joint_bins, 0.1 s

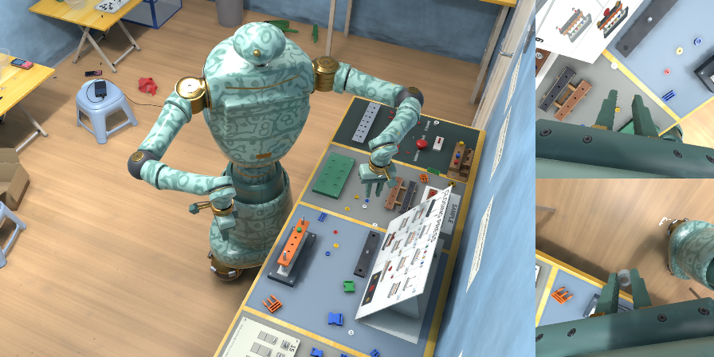R joints 87 44 -72 99 123 -123 0, 531 -231 139, 0 0 -100, -100 -8 0, 18. L joints 98 54 -82 103 127 -116 78, 515 280 165, 1 0 -100, -16 -99 0, 23. Torso joints 243. Base. Camera 1547 -378 1479, -66 19 -73, 27 96 1

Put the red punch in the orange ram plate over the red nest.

128 128 128 128 128 128 128 0 125 141 130 131 127 129 118 61 128 128 128 128
